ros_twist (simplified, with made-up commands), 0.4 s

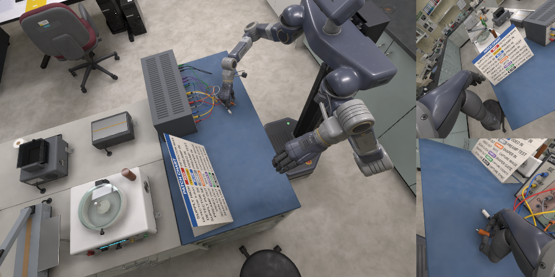R 426 -115 855, -18 19 -97, 72 69 0, 0, tips 18 36 105, 19 56 107, 7 43 66, -9 39 59, -21 39 53. L 376 432 1260, 0 0 -100, -100 0 0, 96, tips 15 12 123, 21 -106 124, 4 -106 125, -13 -107 122, -28 -104 102. Base. Camera 635 669 1994, -1 -47 -88, -96 26 -12

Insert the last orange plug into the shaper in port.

right_twist: {linear: {x: 0.001, y: -0.002, z: 0.044}, angular: {x: 0.00, y: 0.00, z: -0.01}}
right_gripper: {position: 0.000}
right_thumb: {thumb_x: 0.000, thumb_y: -0.003, thumb_z: 0.003}
right_index: {index_x: -0.001, index_y: 0.003, index_z: 0.003}
right_middle: {middle_x: 0.000, middle_y: 0.003, middle_z: -0.006}
right_ring: {ring_x: -0.001, ring_y: 0.003, ring_z: -0.002}
right_little: {little_x: -0.001, little_y: 0.003, little_z: -0.003}
left_twist: {linear: {x: 0.000, y: 0.000, z: 0.000}, angular: {x: 0.00, y: 0.00, z: 0.00}}
left_gripper: {position: 0.096}
left_thumb: {thumb_x: 0.000, thumb_y: 0.000, thumb_z: 0.000}
left_index: {index_x: 0.000, index_y: 0.000, index_z: 0.000}
left_middle: {middle_x: 0.000, middle_y: 0.000, middle_z: 0.000}
left_ring: {ring_x: 0.000, ring_y: 0.000, ring_z: 0.000}
left_little: {little_x: 0.000, little_y: 0.000, little_z: 0.000}
cmd_vel: {linear: {x: 0.000, y: 0.000}, angular: {z: 0.000}}
